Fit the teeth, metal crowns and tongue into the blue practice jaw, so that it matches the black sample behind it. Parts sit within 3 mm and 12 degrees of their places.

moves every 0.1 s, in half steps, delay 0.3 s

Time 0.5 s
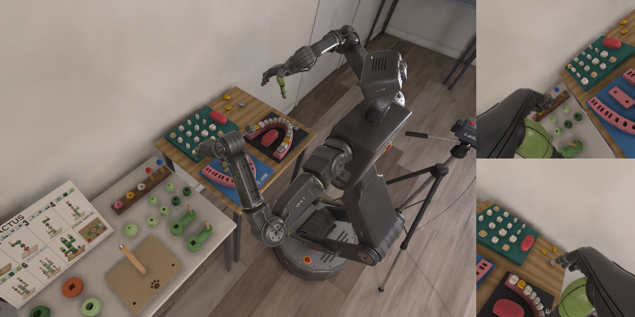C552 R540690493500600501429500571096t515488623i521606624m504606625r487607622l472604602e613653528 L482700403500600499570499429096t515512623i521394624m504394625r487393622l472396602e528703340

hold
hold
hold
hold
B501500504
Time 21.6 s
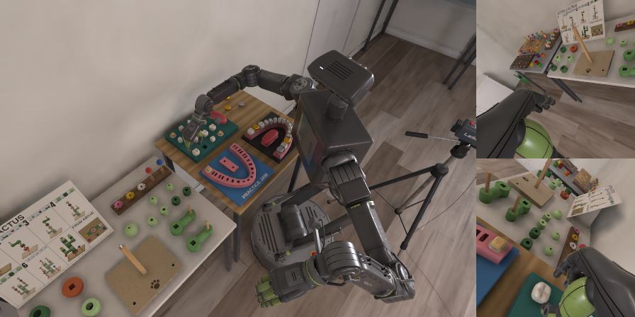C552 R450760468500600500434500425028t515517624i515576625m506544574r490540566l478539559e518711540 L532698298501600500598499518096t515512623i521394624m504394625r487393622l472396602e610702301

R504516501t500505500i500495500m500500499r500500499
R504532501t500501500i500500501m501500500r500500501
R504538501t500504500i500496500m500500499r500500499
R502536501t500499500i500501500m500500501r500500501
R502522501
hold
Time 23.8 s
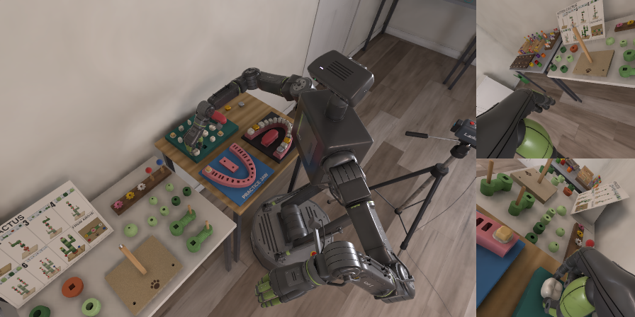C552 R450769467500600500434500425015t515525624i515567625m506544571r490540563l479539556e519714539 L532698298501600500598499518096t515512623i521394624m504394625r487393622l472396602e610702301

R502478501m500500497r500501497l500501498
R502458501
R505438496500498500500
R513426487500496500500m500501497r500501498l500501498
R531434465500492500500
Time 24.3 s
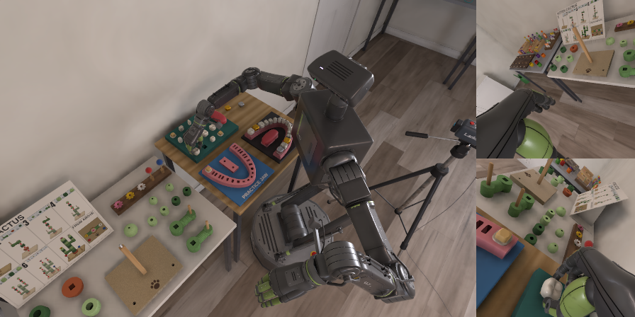C552 R451765467500600500434500425015t515525624i515567625m506544566r490541559l479541553e519713540 L532698298501600500598499518096t515512623i521394624m504394625r487393622l472396602e610702301

R548452443500490500500
R559476429500490500500r499502499
R562492424500490500500
R563500422500490500500
R562502426500490500500e475510466
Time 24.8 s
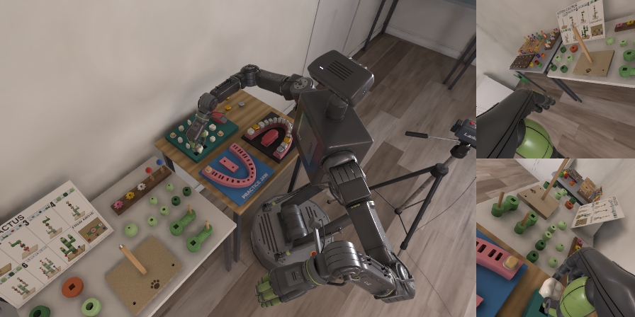C552 R458751458500600500438500421016t515525624i515567625m506545563r490541557l478542551e517710539 L532698298501600500598499518096t515512623i521394624m504394625r487393622l472396602e610702301

R554514435498492499500e478510468
R545526448498494499500e486520471
R526536472
R510538492
R501524503
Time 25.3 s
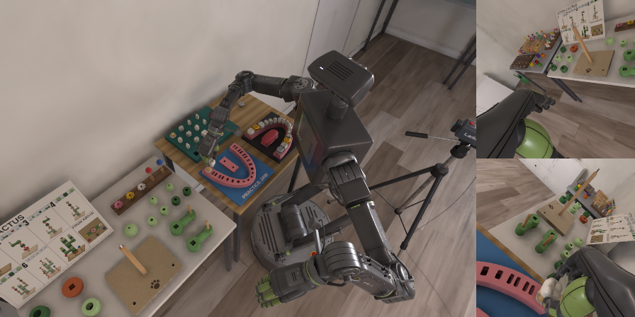C552 R473753438500600500445500416016t515525624i515567625m506545563r490543556l478542551e511713531 L532698298501600500598499518096t515512623i521394624m504394625r487393622l472396602e610702301

R501506503
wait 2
R502500501
R502504501
R500508500
R500510500
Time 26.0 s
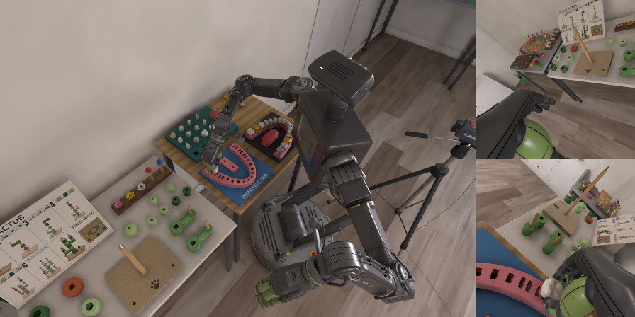C552 R475760436500600500446500416016t515525624i515567625m506545563r490543556l478542551e511717529 L532698298501600500598499518096t515512623i521394624m504394625r487393622l472396602e610702301

R502510501
R501510503
R501510503
R501510503
R503510502
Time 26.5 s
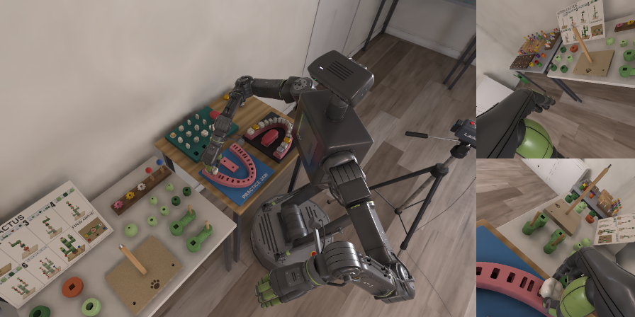C552 R475762435500600500446500416016t515525624i515567625m506545563r490543556l478542551e511718528 L532698298501600500598499518096t515512623i521394624m504394625r487393622l472396602e610702301

R503510502
R502508501
R501508503
R501508503
R501506503
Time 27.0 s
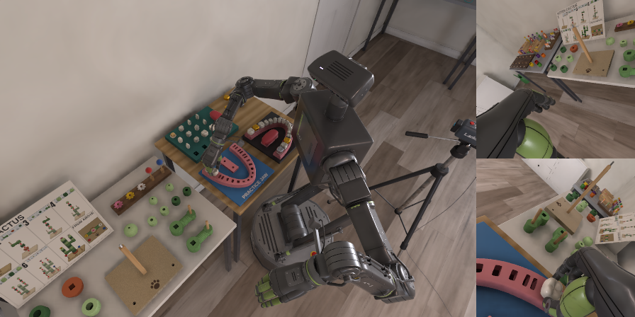C552 R475766435500600500446500416016t515525624i515567625m506545563r490543556l478542551e512720528 L532698298501600500598499518096t515512623i521394624m504394625r487393622l472396602e610702301

Rt499508498
hold
hold
Rt500504499i501495499
R501500503t501500500i500499500
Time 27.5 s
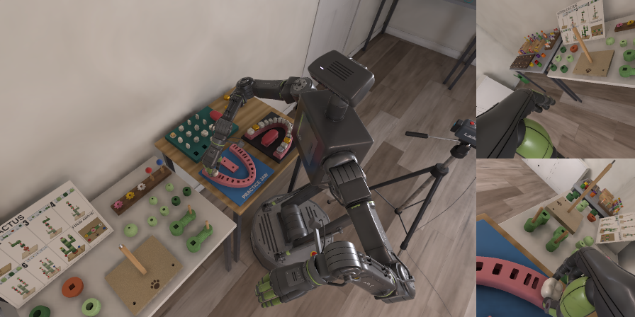C552 R475767435500600500446500416016t515525624i515567625m506545563r490543556l478542551e512720528 L532698298501600500598499518096t515512623i521394624m504394625r487393622l472396602e610702301

R501498503t501498500i500502500
R501494503t500496500i500504500
R502480501t500493500i500509500m500499502r500499502l500500501
R503464507m500499506r500498503
R502452528t500497500i500505500r501497504l501498505
R505450557500502500500i500501500m500500506r500499506l500499503
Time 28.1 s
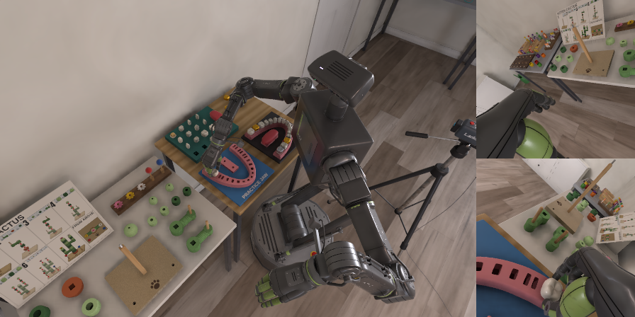C552 R475765435500600500446500416023t515521624i515572625m506545564r490543557l478542551e512720528 L532698298501600500598499518096t515512623i521394624m504394625r487393622l472396602e610702301

R506464584500506500500m500500505r500500504l501498505
R506484598500506500500m500500504r500499503l501499504
R507496604500506500500m500500503r500500502
R507500604500506500500r500500502l500500502
R507500604501508498500r500500502l500500501
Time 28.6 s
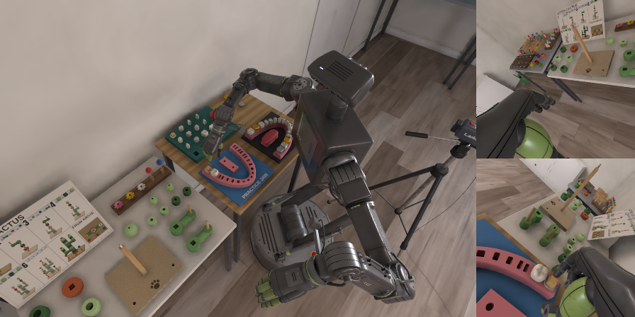C552 R476756451500600500443500418028t515518624i515576625m506544573r490540563l479539557e520712541 L532698298501600500598499518096t515512623i521394624m504394625r487393622l472396602e610702301

R505500605501508498500
R507498604500506500500r500500501
R507500604500506500500
R506502598500506500500
R504506590500506500500
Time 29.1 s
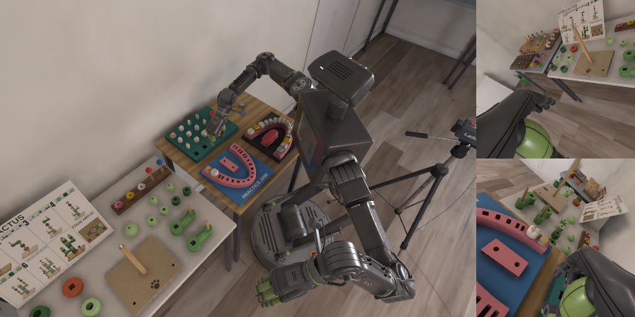C552 R478756477500600500438500421028t515518624i515576626m506544574r490540566l479539559e536703555 L532698298501600500598499518096t515512623i521394624m504394625r487393622l472396602e610702301

R504514566501504498500
R502520540501502498500
R499516519
hold
hold
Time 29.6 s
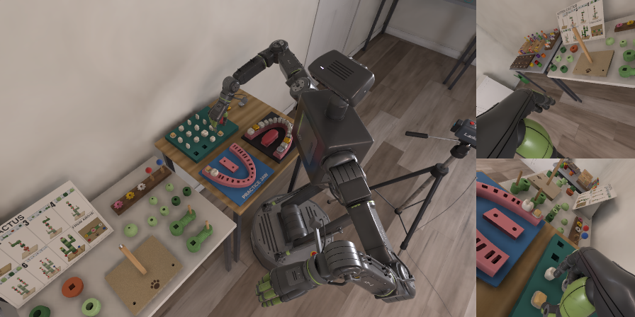C552 R479759500500600500434500424028t515518624i515576626m506544574r490540566l479539559e552691562 L532698299501600500598499518096t515512623i521394624m504394625r487393622l472396602e610702301

hold
hold
hold
R499500497
hold
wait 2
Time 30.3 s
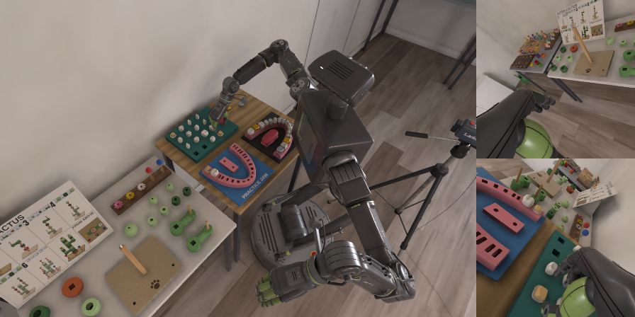C552 R479760500500600500434500425028t515518624i515576626m506544574r490540566l479539559e552691562 L532698298501600500598499518096t515512623i521394624m504394625r487393622l472396602e610702301

R502516501499502502500t500505500i500495500
R502534501
R501542503i500495500
R501536503t500503500i500496500
R501522503t500499500i500499500
Rt500504500i500494499m500500499r500500499l500500499
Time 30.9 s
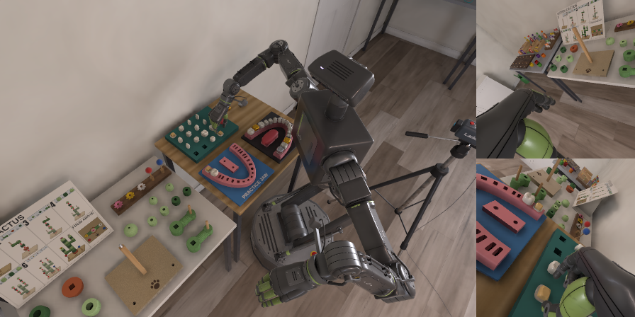C552 R479763500500600500434500425023t515521624i515573626m506544574r490540566l479539559e551691562 L532698298501600500598499518096t515512623i521394624m504394625r487393622l472396602e610702301

Rt500502501i500498500m499500500r500501500l501500500
Rt500503500i500496499m500500499
Rt500504500i500496500m500500501r500500501l500500501
Rt500505500
hold
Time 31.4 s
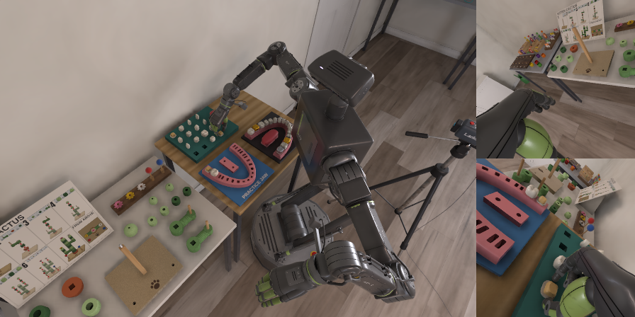C552 R479769500500600500434500425016t515524624i515568625m506543574r490540565l479539559e550693561 L532698298501600500598499518096t515512623i521394624m504394625r487393622l472396602e610702301

Rt500504500i500496500
Rt500505500i500496500
Rt500505500i500496500
Rt500504499i500497499m500500499r500500499l500500499
Rt500507497i501493497m500500497r500500497l501500497
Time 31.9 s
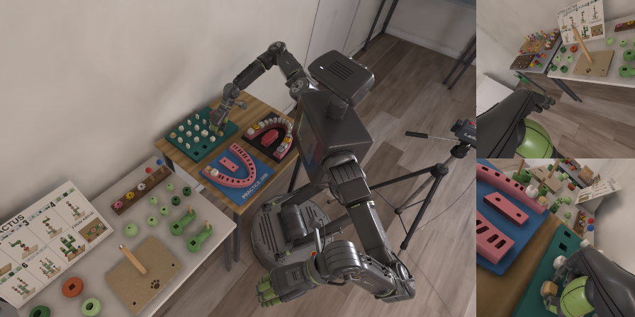C552 R479769500500600500434500425009t515529625i515564625m506543574r490540566l478539560e550693561 L532698298501600500598499518096t515512623i521394624m504394625r487393622l472396602e610702301

hold
Rt500509498i501491498m500500497r500500497
Rt501509498m500500497r500500497l501500497
Rm500500497r500500497
Rm500500497r500500497
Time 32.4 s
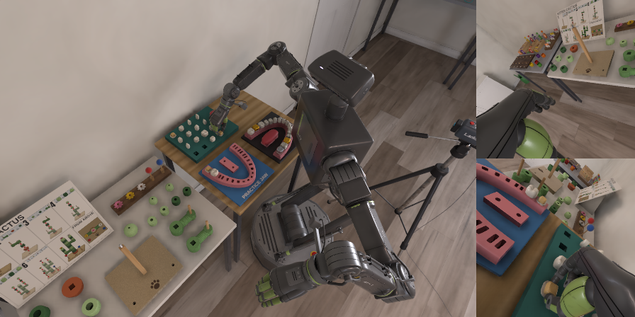C552 R479769500500600500434500425007t515531624i515562625m506544572r490540563l479539557e550693561 L532698298501600500598499518096t515512623i521394624m504394625r487393622l472396602e610702301

R500496500m500500497r500500497l500500498
R500478500
R501454498m500500497r500501498l500501498
R501432488500498500500
R501422474500496500500
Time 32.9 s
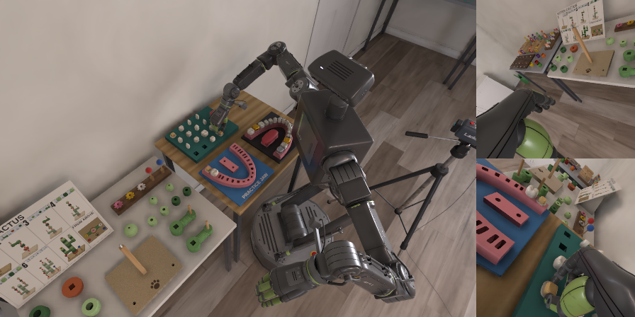C552 R479767500500600500434499425007t515531624i515562626m506544567r490540559l479539554e550692561 L532698298501600500598499518096t515512623i521394624m504394625r487393622l472396602e610702301

R505440443500492500500m500501498r499501499l500501499
R505464414500490500500
R505484397501490498500e435542478
R505494394500488500500r500501499l500501499
R506498392500488500500
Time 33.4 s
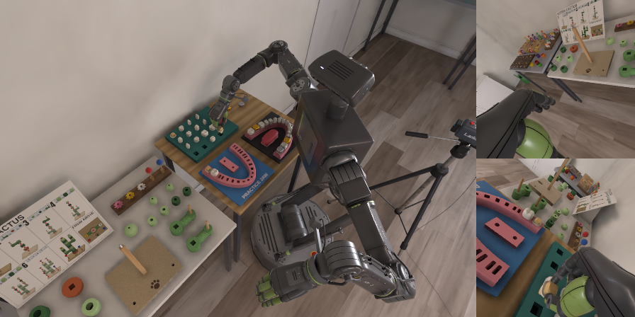C552 R480752488499600500438499422007t515531624i515562626m507545564r490541558l479541552e547694560 L532698298501600500598499518096t515512623i521394624m504394625r487393622l472396602e610702301

R508500392498490499500
R508498392497490501500
R507498394500488500500
R507498394500488500500
R507502398500490500500
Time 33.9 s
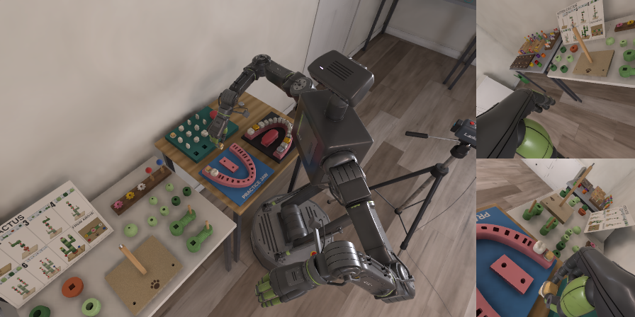C552 R481751462500600500445500416007t515531624i515562626m507545564r490542557l478542551e531704552 L532698298501600500598499518096t515512623i521394624m504394625r487393622l472396602e610702301

R507514408500490500500
R507524422499492502500
R504534455
R503538488
R502526504
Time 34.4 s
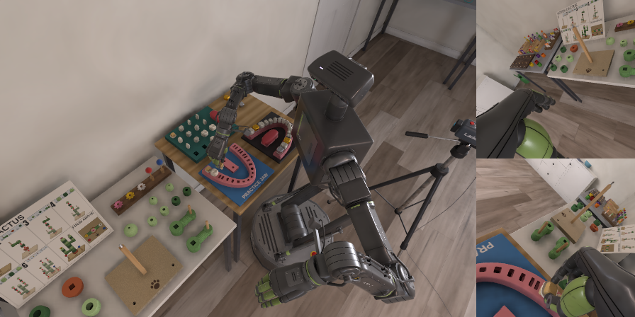C552 R483753435500600501454501411007t515531624i515562626m507545564r490542557l478542551e512714531 L532698298501600500598499518096t515512623i521394624m504394625r487393622l472396602e610702301

hold
hold
hold
hold
R502498501
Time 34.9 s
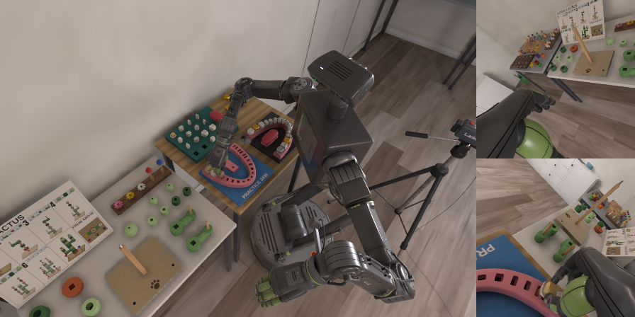C552 R483760431500600500455500411007t515531624i515562626m507545564r490542557l478542551e511719527 L532698298501600500598499518096t515512623i521394624m504394625r487393622l472396602e610702301

hold
R502498504
hold
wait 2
R502500501
R500502500498500499500
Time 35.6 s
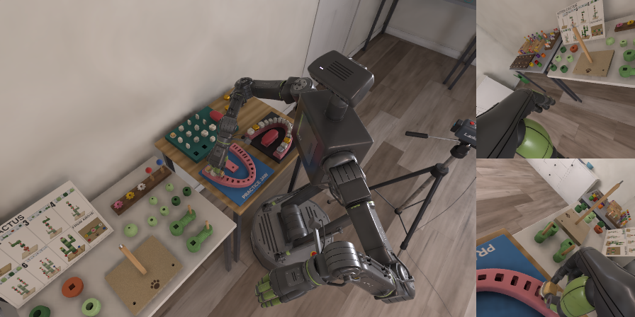C552 R483760431500600500455500411007t515531624i515562626m507545564r490542557l478542551e511719527 L532698298501600500598499518096t515512623i521394624m504394625r487393622l472396602e610702301

R500506500e498496499
R502508501
R501508503
R501510503
R501510503
R503510502
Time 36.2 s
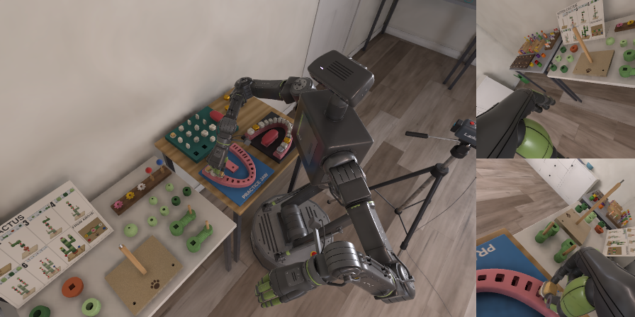C552 R483762431500600500455500411007t515531624i515562626m507545564r490542557l478542551e511719527 L532698298501600500598499518096t515512623i521394624m504394625r487393622l472396602e610702301

R502510501
R502510501
R502508501
R502508501
R501508503
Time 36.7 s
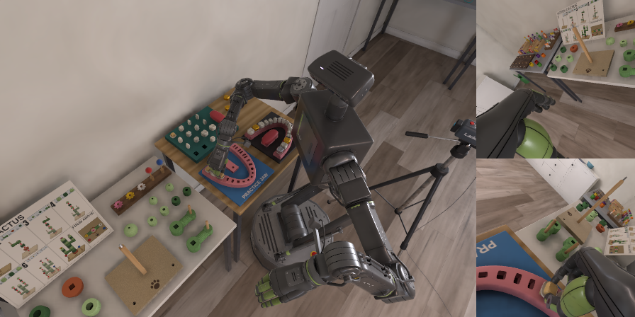C552 R483765431500600500455500411007t515531624i515562626m507545564r490542557l478542551e511721527 L532698298501600500598499518096t515512623i521394624m504394625r487393622l472396602e610702301

R501506503
hold
hold
Rt501505499i501495499
R501500503t500501500i500499500
R501498503t500498500i500502500
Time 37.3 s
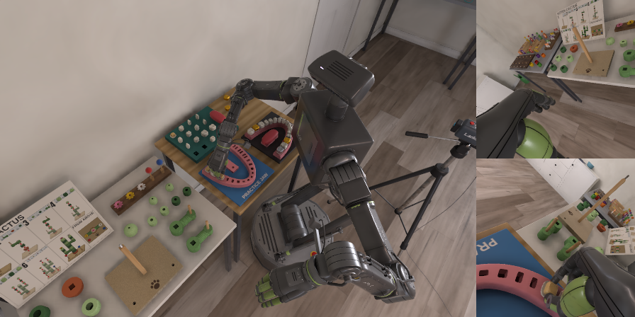C552 R483767431500600499455500411008t515531624i515562626m507545564r490542557l478542551e512721527 L532698298501600500598499518096t515512623i521394624m504394625r487393622l472396602e610702301

R501494503t500496500i500504500
R501478503t500491500i500509500m500500502r500500502l500499501
R500458507t500490500i500510500r500497503l501498503
R493450534500504500500t500493500m500499507r500499506l501498506
R485454568500508500500t500497500i500503500m500499508r500499504l500500504
R479470595500510500500m500499507r500500503l500499502
R477488608500512500500r500500502l500500502
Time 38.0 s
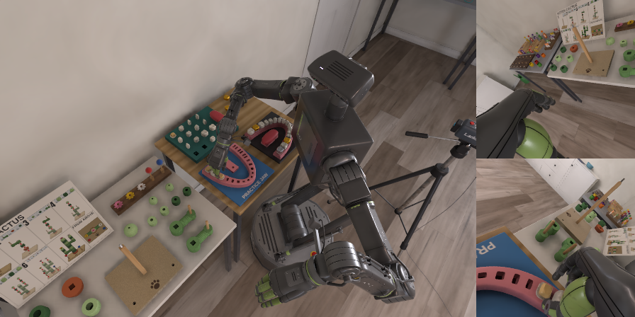C552 R483761432500600499454500411022t515521625i515572626m507545565r490540559l479540553e511720527 L532698298501600500598499518096t515512623i521394624m504394625r487393622l472396602e610702301

R476498612500514500500m500500502r500500502
R475500611500514500500t500501500r500500502
R474500608503514499500r500500502l500500502
R473500610503514499500r500500502
R477502605500512500500
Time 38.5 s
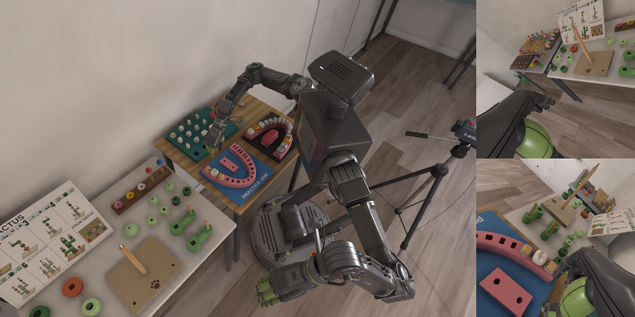C552 R477756458500600499445499417024t515520625i515574626m507543574r490540564l478540558e523710544 L532698298501600500598499518096t515512623i521394624m504394625r487393622l472396602e610702301

R478506599500512500500
R484516574500510500500
R488524545
R494516520
hold
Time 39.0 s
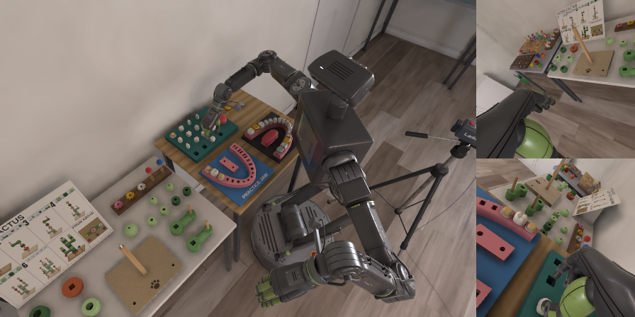C552 R470757486500600500435500424023t515520625i515574626m507543574r490540566l478539559e538701556 L532698298501600500598499518096t515512623i521394624m504394625r487393622l472396602e610702301

hold
R503498499
R503502499t500502500i500497500
R501518498t500501500i500498500
R501534498
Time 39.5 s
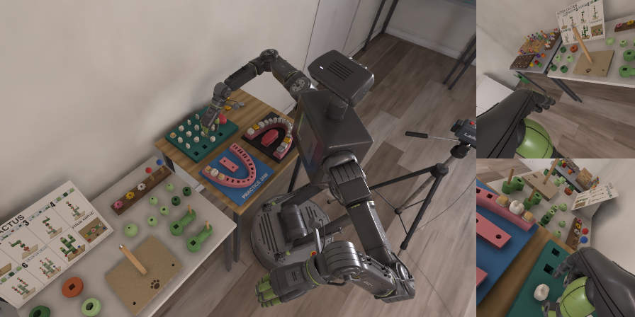C552 R469760490500600500434500425023t515520625i515574626m507543574r490540566l478539559e540700557 L532698298501600500598499518096t515512623i521394624m504394625r487393622l472396602e610702301

R501538498
R503534499
R502520501
hold
R500500500
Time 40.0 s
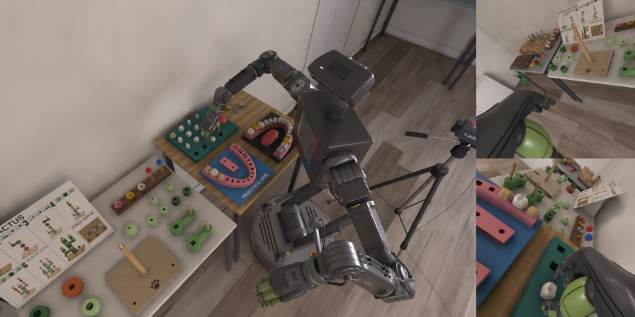C552 R469767489500600500434500425021t515522625i515572626m507543574r490540566l478539559e540702556 L532698298501600500598499518096t515512623i521394624m504394625r487393622l472396602e610702301

hold
Rt500505500i500494500
hold
Rt500505500i500493500
Rt500505500i500493500
Rt500505500i500493500
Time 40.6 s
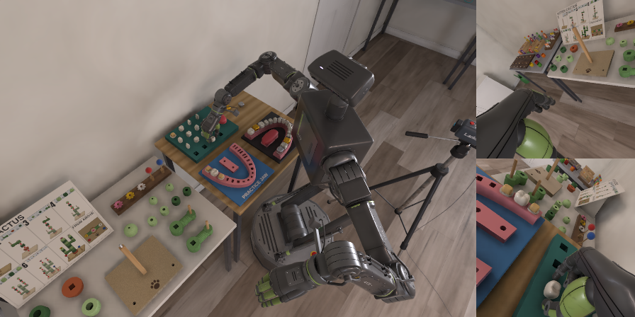C552 R470769489500600500434500425016t515525625i515568626m507543574r490540566l478539559e539703556 L532698298501600500598499518096t515512623i521394624m504394625r487393622l472396602e610702301

Rt500502499i500496499
Rt500507498i501493497m500500499r500500498l501500499
Rt500509497i501491497m500500497r500500497l501500497
hold
Rt501510498m500500497r500500497
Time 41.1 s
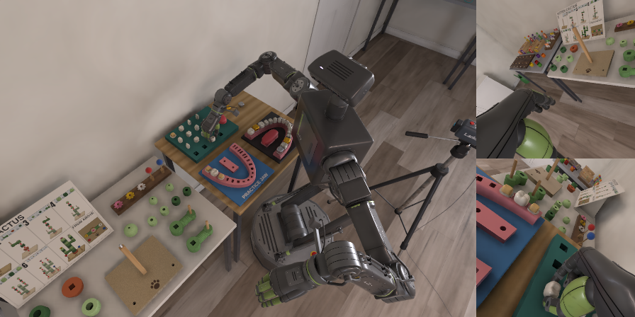C552 R470769489500600500434500425012t515526625i515564626m507544574r490540566l478539559e539703556 L532698298501600500598499518096t515512623i521394624m504394625r487393622l472396602e610702301

Rt501509498m500500497r500500497l500500498
Rm500500497l500500498
Ri502490497m500500497r500500497l501501498
R502494501m500500497l501501498
R502478501
